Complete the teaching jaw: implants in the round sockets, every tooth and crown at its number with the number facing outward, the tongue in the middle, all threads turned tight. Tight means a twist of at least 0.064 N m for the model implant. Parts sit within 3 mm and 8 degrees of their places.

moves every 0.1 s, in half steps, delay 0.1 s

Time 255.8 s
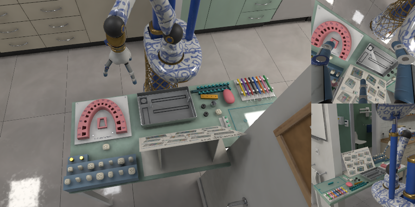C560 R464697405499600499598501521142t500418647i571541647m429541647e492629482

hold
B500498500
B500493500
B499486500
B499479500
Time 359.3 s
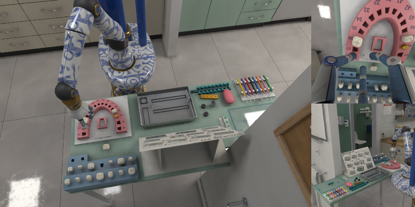C560 R422733354503600498594497466037t500473646i523513646m477513646e439634424

R579494417501574488500
R577496418502578486500
R577496418503578487500
R578494415503576487500
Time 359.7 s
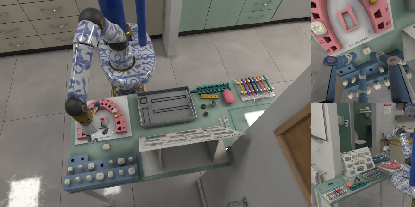C560 R440732336509599496560491420037t500473646i523513646m477513646e445641412

R578496415504572487500
R574498420504564487500
R562512433504552489500
R546526450503540492500
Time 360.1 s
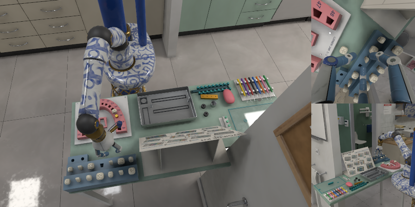C560 R457731318516599494512492401037t500473646i523513646m477513646e452652400

R522534473500524496500
R506534490498512496500
R500524500
R498512501
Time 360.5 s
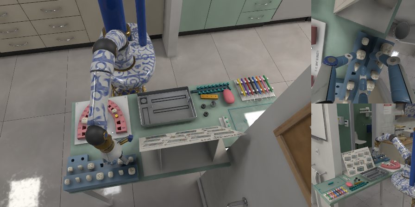C560 R462738313518598493495493400037t500473646i523513646m477513646e453656397

hold
hold
hold
R500510500
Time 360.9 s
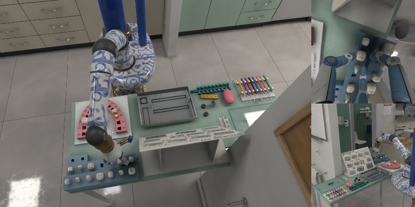C560 R462739313518598492495493400037t500473646i523513646m477513646e453656397

R499520498
R497526499
R498526501
R500520500
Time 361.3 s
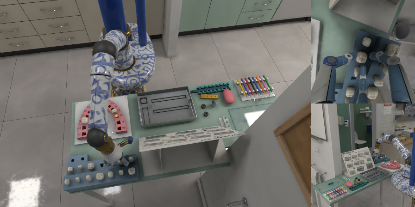C560 R462744313518598492496493400037t500473646i523513646m477513646e453658395

R500512500
R500506500
hold
hold
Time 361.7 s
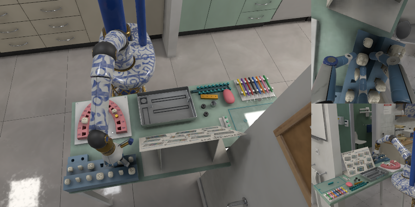C560 R462746313518598492496493400036t500473646i523513646m477513646e453658395

Rt500502500i499500500m501499500
Rt500504500i497499500m503498500
Rt500504500
Rt500504500i497498500m503498500
Rt500504500i497498500m504498500
Rt500504500i497498500
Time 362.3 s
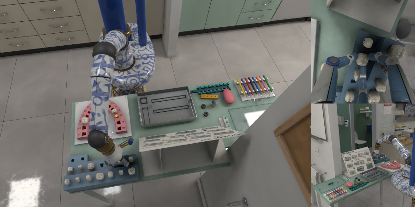C560 R462746313518598492496493400029t500478646i520511646m480511646e453658395

Rt500501499i498499499m502499499
Rt500505498i493496497m507496497
Rt500509496i488493494m512493494
Rt500510496i487493494m513493494
R500498500m512493494
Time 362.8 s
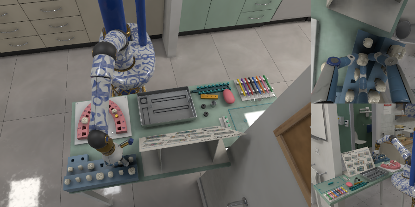C560 R462746313518598492496493400026t500479646i518511646m482510646e453658395

R500492500i488493494
R500484500m511493494
R500476500
R500470500
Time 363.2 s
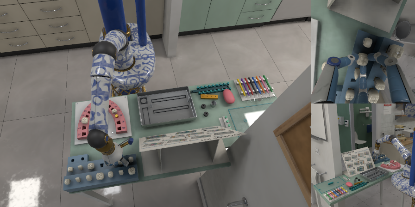C560 R462744313518598492496493400025t500479646i518510646m482510646e453657396

R500462500
R496456502501496502500
R485450514501484502500
R467448528500470504500
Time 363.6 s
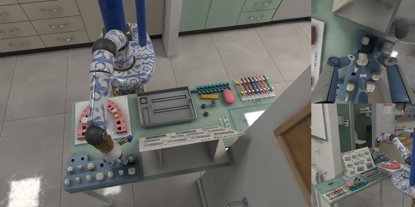C560 R461735314517598493499493400025t500479646i518510646m482510646e452654398

R440462550500452504500
R417480571501434506500
R407488581503422505500
R408488583505418504500
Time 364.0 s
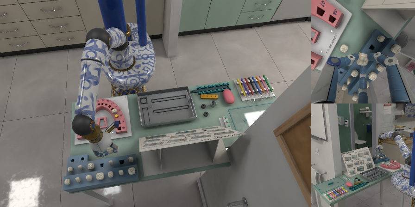C560 R446728326515599499539493408025t500479646i518510646m482510646e444646406

R407490581505416502500
R405490582506414499500
R407490581505420497500
R412494578505428497500
